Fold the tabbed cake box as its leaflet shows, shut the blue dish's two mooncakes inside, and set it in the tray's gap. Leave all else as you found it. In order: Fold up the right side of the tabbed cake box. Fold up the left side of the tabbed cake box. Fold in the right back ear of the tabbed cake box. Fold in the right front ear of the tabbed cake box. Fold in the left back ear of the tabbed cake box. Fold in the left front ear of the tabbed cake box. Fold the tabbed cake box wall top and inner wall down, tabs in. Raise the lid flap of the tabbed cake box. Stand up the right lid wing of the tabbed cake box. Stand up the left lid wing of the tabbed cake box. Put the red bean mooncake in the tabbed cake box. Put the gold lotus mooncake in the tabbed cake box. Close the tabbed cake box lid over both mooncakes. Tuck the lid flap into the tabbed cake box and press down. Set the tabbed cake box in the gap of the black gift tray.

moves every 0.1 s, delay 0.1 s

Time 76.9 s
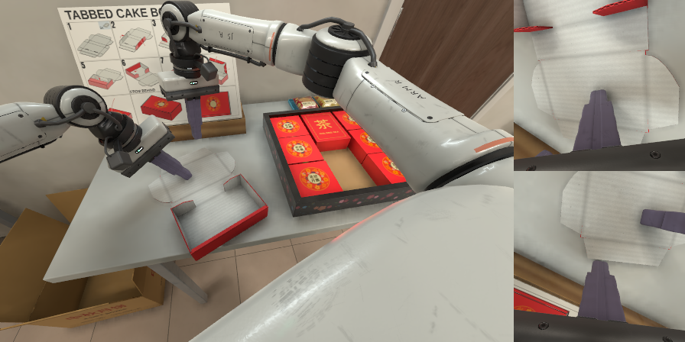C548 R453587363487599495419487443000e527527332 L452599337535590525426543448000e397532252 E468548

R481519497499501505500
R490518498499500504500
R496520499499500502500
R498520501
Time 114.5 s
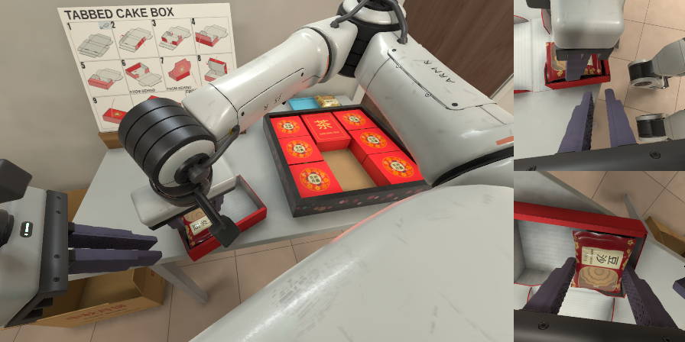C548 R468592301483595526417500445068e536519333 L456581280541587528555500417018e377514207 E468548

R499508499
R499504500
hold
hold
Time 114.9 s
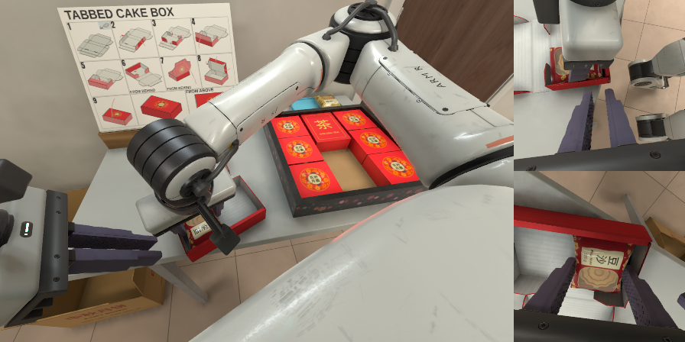C548 R468596301483595526417500445068e535521333 L456581280541587528555500417018e377514207 E468548

hold
hold
hold
R500500500500501500506
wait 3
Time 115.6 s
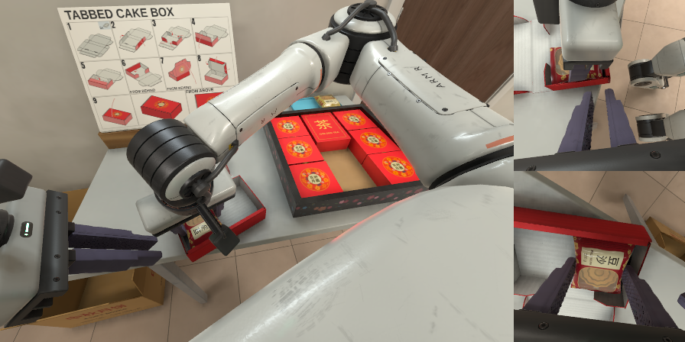C548 R468596301483595526416500445068e535521333 L456581280541587528555500417018e377514207 E468548

hold
hold
R501501500
R502501501
R503496502
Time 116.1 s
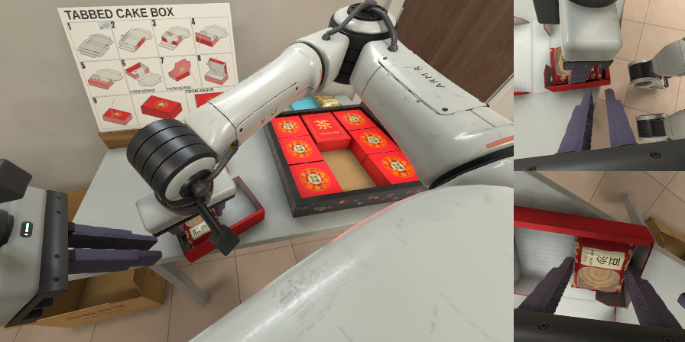C548 R468596301483595526416500445074e535521333 L456581280541587528555500417018e377514207 E468548

R502487501
R500479500
R498473500
R505471507
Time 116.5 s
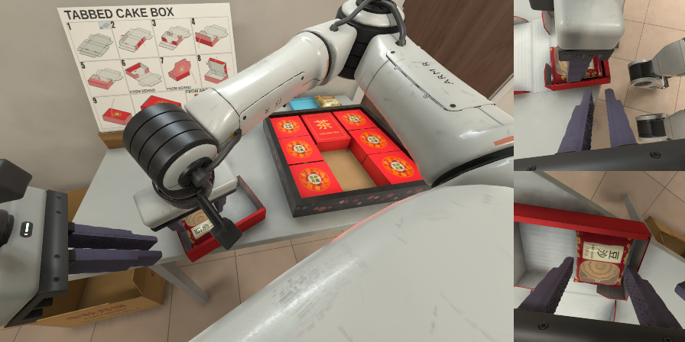C548 R469591301483595526416500445074e537519333 L456581280541587528555500417018e377514207 E468548

R517471522501502500500
R528477533501503500500e546492503 L501500500
R533486536501503500500e552498502
R535493538501503500500e553504499
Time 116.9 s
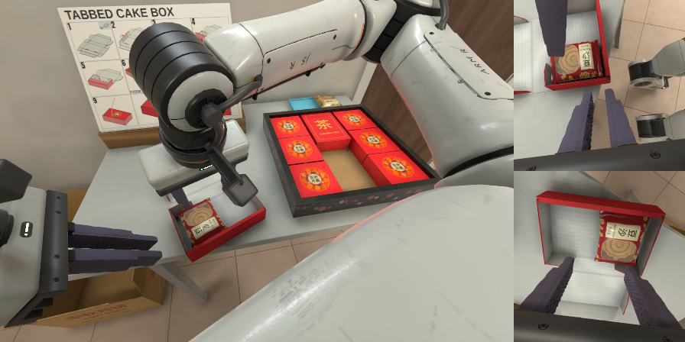C548 R475579310483595527415500447074e549514333 L456581280542587528555500417018e377514207 E468548

R536497538501504500500
R537499538502504500500
R537500537502503500500
R537500537501503500500
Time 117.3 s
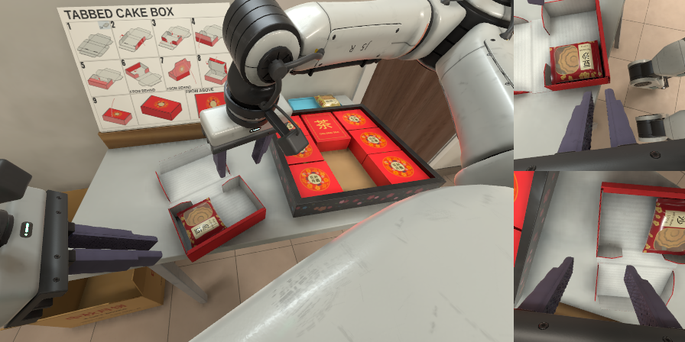C548 R491577326484594529412500452074e573517332 L457581280542587528555500417018e377514207 E468548

R537500538501504500500
R537500538502504500503
R537500537502504500500
R536500537502504500500
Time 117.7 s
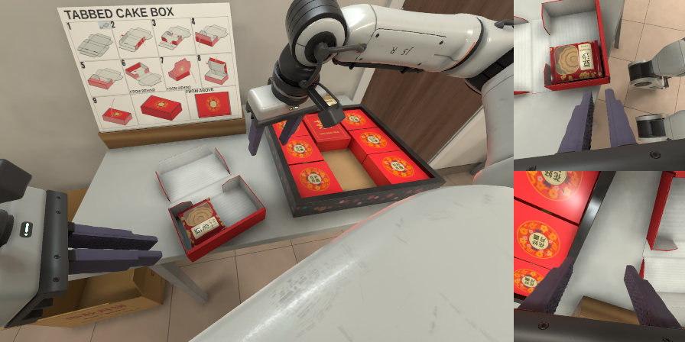C548 R508577343485594531410500456074e593524325 L457581280542587528555500417018e377514207 E468548

R536500538502503500500
R537500538501503500500
R537500538501504500500
R537500537502504500503
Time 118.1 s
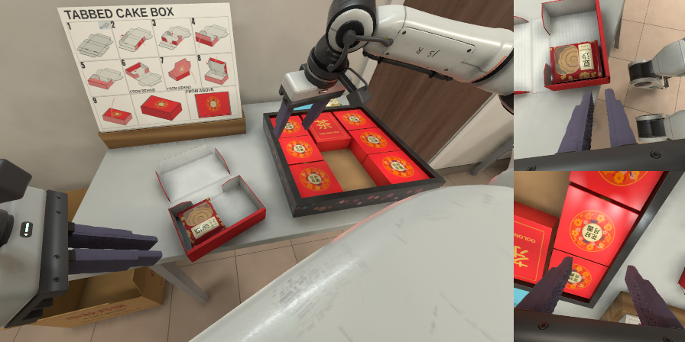C548 R524577360486593533408500460077e605529316 L456581280542587528555500417018e377514207 E468548

R537500537502503500500
R536500537502503500500
R536500537501504500500
R537500538501504500503
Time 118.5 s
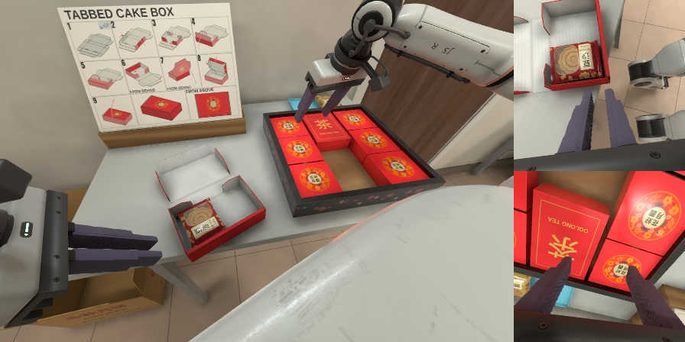C548 R541577376487592536406500465080e610531311 L456581280541587528555500417018e377514207 E468548

R537500538502503500500
R536500537502503500500e499498500
R536500537502504500500e497497502
R536500538502504500500e495496504
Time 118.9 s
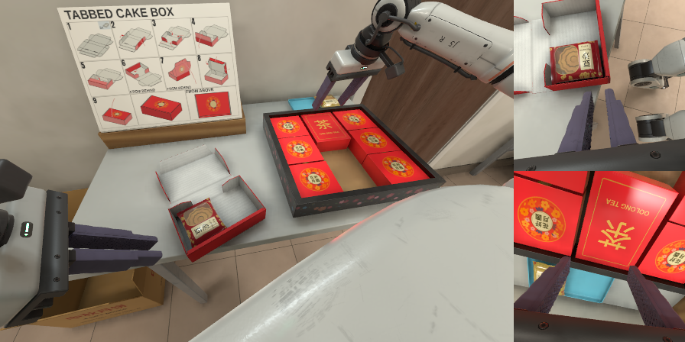C548 R557577393488592537405500470083e611532311 L456581280541587528555500417018e377514207 E468548

R536500538502504500500
R528500535502503500503
R516502527501502500500
R507503521501502500500
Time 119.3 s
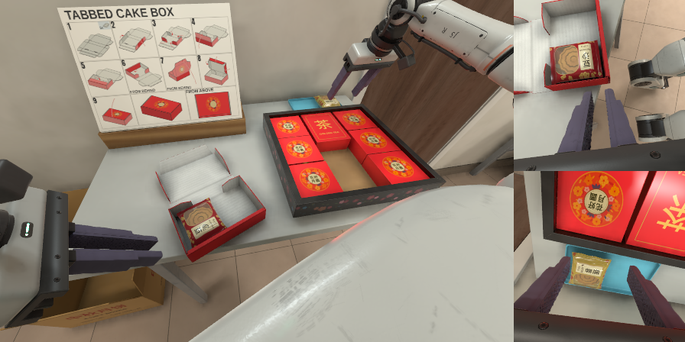C548 R572577409489591540403500474083e607530314 L456581280541587528555500417018e377514207 E468548

R504503518e489491508
R503502512502501499500e494488504
hold
R500499500500501500500
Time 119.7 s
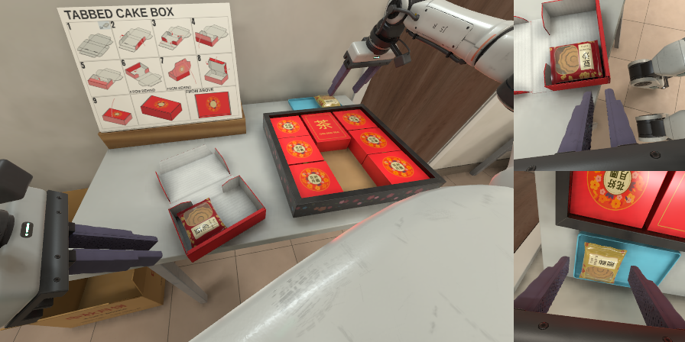C548 R575579417491591541403500476086e603527318 L457581280541587528555500417018e377514207 E468548

hold
hold
hold
R497502506501501498500
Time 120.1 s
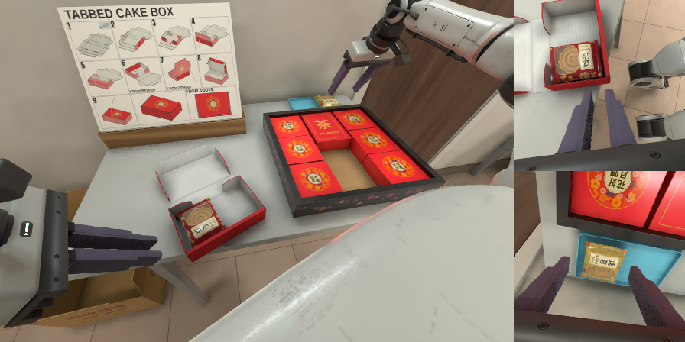C548 R575578417491591541403500477086e602526318 L457581280541587528555500417018e377514207 E468548

R494505512502502497500
R490507519502503496500
R489508523502503496500
R488509525502503496500
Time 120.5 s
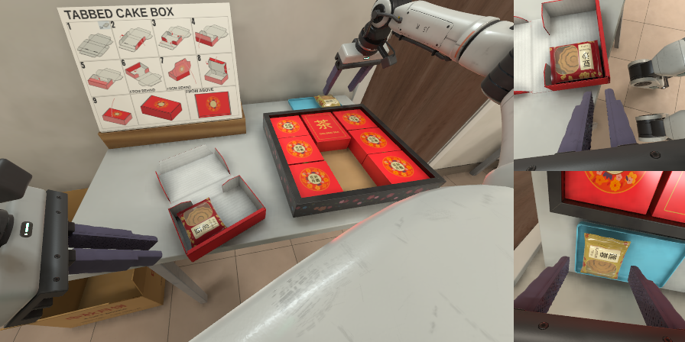C548 R572580423496590543402506480086e598526322 L456581280541587528555500417018e377514207 E468548

R489510524502503496500
R494514515
R499517505501500499500
R503518501
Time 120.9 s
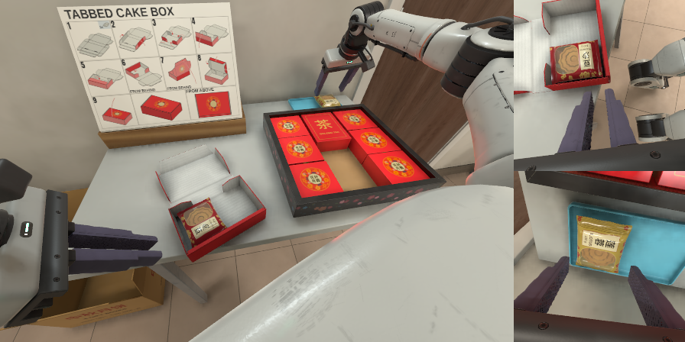C548 R568586431502589545402510484086e586526328 L457581280541587528555500417018e377514207 E468548

R503518500
R502516500
R501513500
R501509500
